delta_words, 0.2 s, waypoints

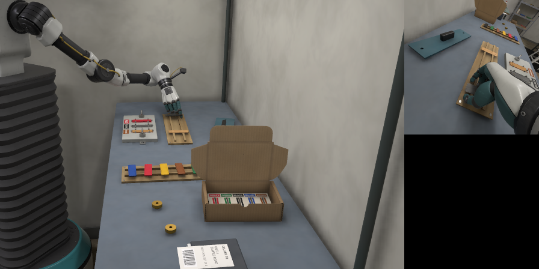R -82 629 1827, 34 94 3, 17 -3 -99, 23, tips 15 21 124, 15 73 125, 6 43 74, -10 40 66, -21 39 59. Base. Camera 652, 1 37 93, 100 -3 0

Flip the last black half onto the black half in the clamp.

R up 1 near 1 tipaway 0 close 3t499504501i500495500m500500500r500500499l500500500 B500500500
